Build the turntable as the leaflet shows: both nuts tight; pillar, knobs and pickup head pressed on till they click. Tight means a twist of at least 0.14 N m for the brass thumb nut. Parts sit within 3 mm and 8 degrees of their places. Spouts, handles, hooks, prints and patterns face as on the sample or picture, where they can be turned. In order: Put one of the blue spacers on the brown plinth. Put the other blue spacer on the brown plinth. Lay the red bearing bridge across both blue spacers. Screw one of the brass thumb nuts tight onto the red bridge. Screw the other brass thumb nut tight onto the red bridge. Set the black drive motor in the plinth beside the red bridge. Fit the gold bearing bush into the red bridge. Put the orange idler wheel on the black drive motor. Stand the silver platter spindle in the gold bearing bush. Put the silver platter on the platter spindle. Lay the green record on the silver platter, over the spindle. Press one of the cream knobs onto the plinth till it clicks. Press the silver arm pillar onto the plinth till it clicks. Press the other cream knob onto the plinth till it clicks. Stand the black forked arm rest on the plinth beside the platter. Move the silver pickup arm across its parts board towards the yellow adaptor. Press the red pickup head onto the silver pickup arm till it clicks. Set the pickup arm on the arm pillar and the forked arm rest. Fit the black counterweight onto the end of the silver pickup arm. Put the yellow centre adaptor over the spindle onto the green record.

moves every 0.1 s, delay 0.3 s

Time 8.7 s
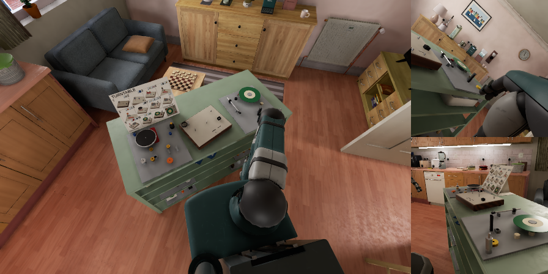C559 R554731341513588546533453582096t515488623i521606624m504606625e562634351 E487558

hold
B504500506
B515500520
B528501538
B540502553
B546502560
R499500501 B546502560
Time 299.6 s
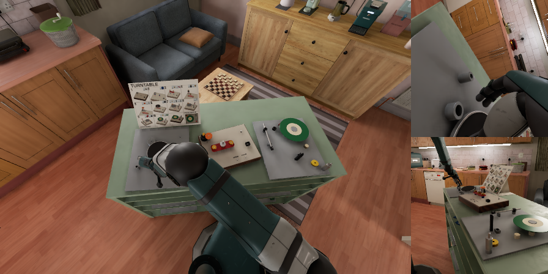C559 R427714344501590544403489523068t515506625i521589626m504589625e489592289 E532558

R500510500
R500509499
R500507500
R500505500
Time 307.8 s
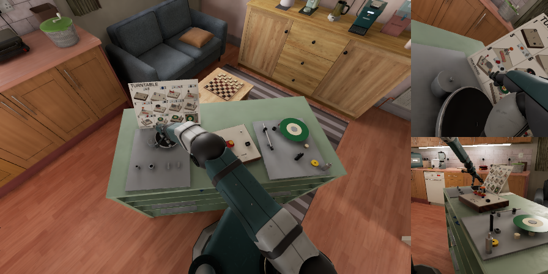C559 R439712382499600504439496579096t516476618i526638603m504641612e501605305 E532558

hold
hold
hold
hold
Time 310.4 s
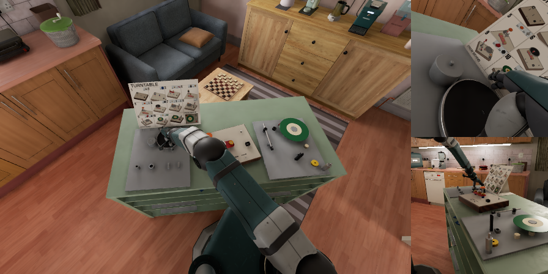C558 R442722383492600502448494586096t515490623i525635606m504635617e502613306 E532558

Rt502508502
Rt504508502
Rt504507502
hold
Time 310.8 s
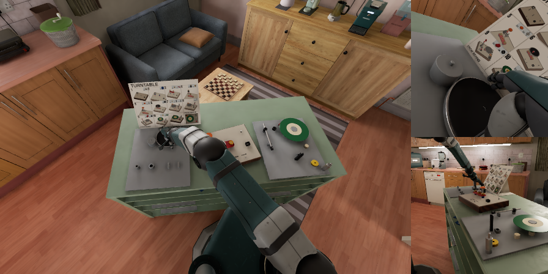C558 R442722384492600502448495586096t514494624i525634607m504635617e502613306 E532558

Rt504506502
Rt505505501
Rt505504501
Rt504501500i500499500
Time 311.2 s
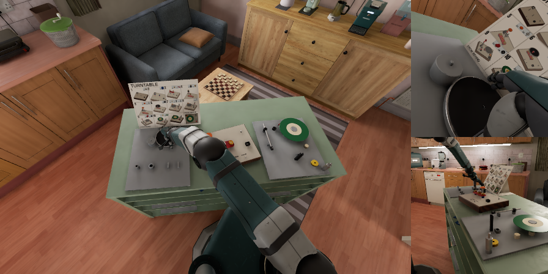C558 R442722384492600501448495585096t516496625i525634607m504635617e502613306 E532558

Rt502488497i498498500m500499498
Rt500475489i497497500m500499495
Rt497471485i497497500m500496493
Rt496477485i498498499m500500492
Rt499489491m500499495
Rt500495495m500499498
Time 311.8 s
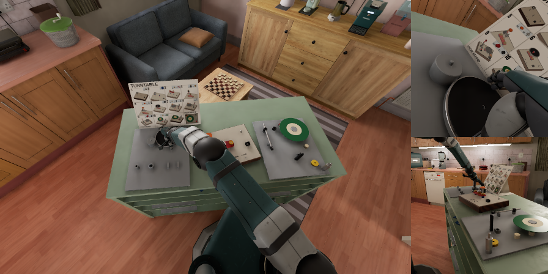C559 R442723383492600502448495585096t518481619i522631608m504633614e502613306 E532558

hold
R500499501
R499498505498502501500
R497497509497505502500
R496497511496506503500
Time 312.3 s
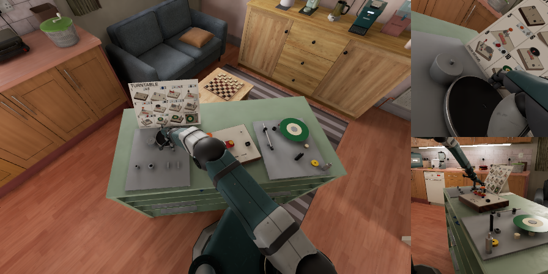C559 R442723383492600502448494586096t515464607i521630607m504631608e502613306 E532558

R496498512496507503500
R497501510496506502500
R497504508498504501500
R498506504499502501500
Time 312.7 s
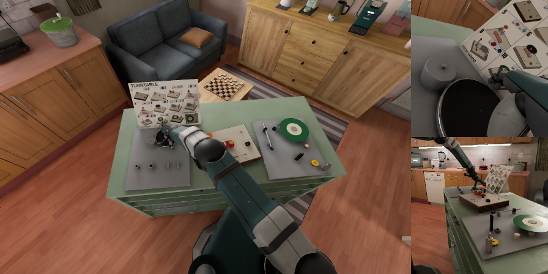C559 R441722387489599498455497589096t515464607i521630607m504630608e503618307 E532558

R500507501
R500506500
R500504500
R500501500
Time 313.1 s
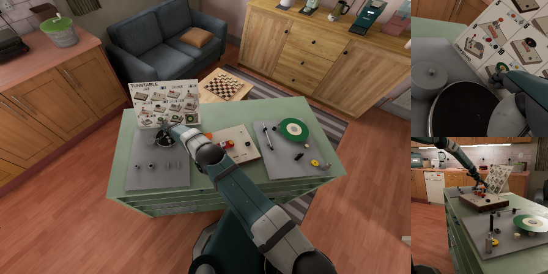C559 R440724390487599495460499591096t515464607i521630607m504630608e504625306 E532558

hold
hold
hold
Rt500505505i500495505m500495505
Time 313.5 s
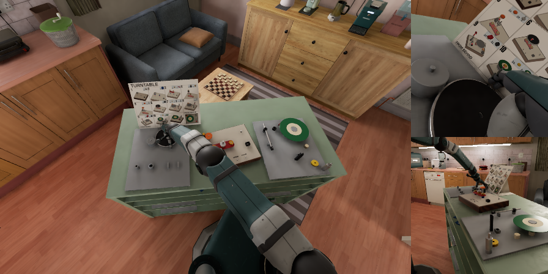C559 R440725390487599495460499591096t515464607i521630607m504630608e504626306 E532558

hold
Rm500495504
Rt500501500i500495504m500494504
Rt500498497i500495504m500494504
Ri500495504m500494504
Ri500500499m500494504
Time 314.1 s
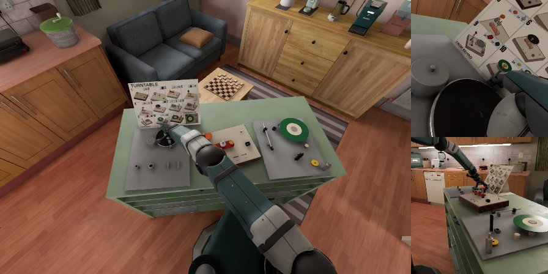C559 R440725390487599495460499591096t515467611i521625611m504626613e504626306 E532558

Ri500501499m500494504
Rm500493504
Rm500492504
Rm500491504
